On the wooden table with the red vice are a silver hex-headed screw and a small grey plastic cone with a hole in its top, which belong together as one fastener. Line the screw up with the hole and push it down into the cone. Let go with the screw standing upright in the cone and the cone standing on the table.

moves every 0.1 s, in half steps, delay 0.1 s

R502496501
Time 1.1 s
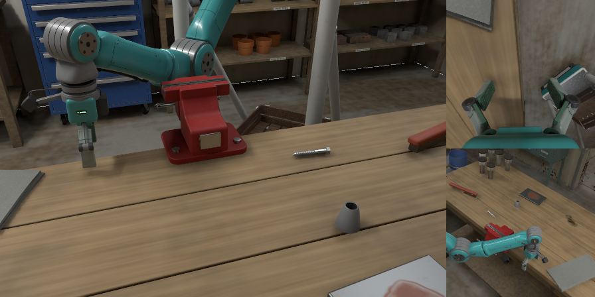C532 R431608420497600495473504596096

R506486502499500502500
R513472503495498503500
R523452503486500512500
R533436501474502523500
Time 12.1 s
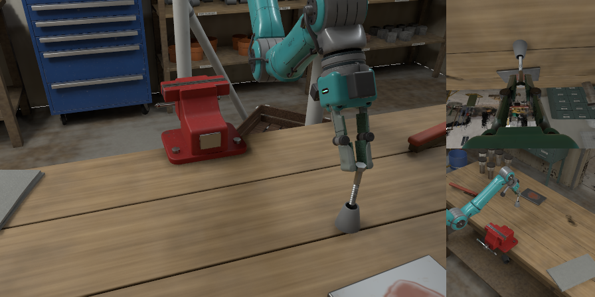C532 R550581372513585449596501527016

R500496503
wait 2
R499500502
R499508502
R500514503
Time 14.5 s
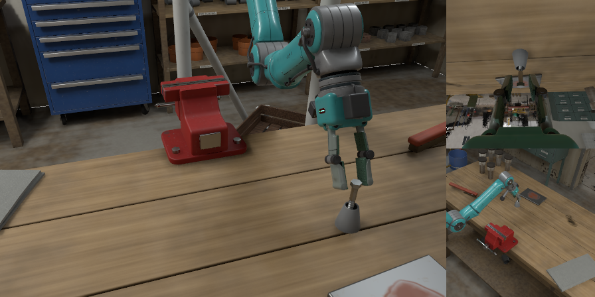C532 R550589373513585449596501526032

R496474515500500500526
R494460521
R493450525
R493438531
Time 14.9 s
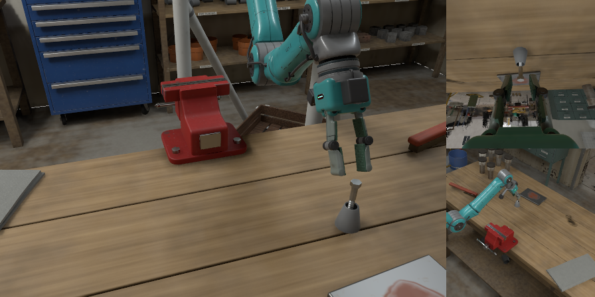C532 R549582376513585449596501526046

R492428532
R492432529
R494444523
R495460516
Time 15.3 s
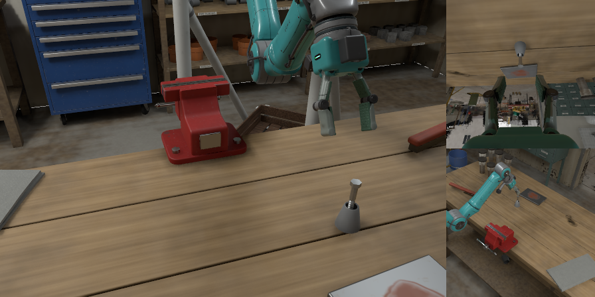C532 R548568382513585449596501526058

R497472510
R498484506
hold
hold
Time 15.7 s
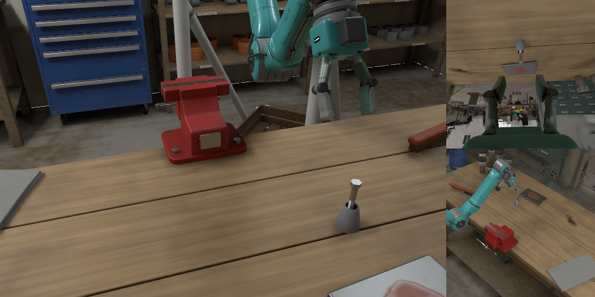C532 R547565383513585449596501526058

R500496503
hold
hold
hold
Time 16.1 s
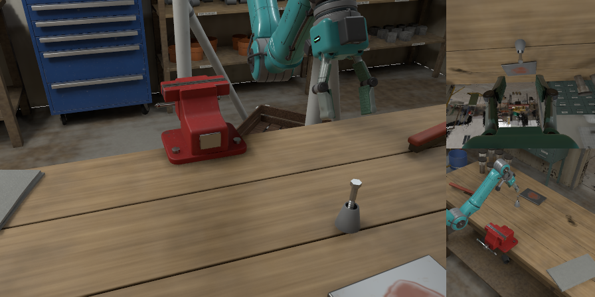C532 R547565383513585449596501526058

hold
hold
hold
hold
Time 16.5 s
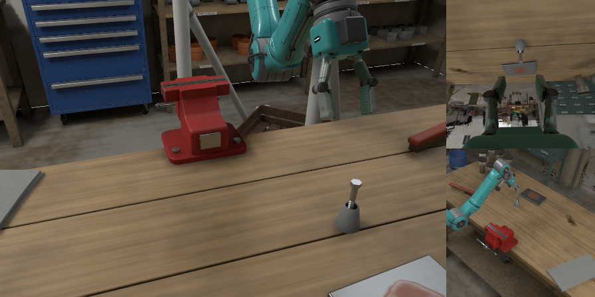C532 R547565383513585449596501526058

done
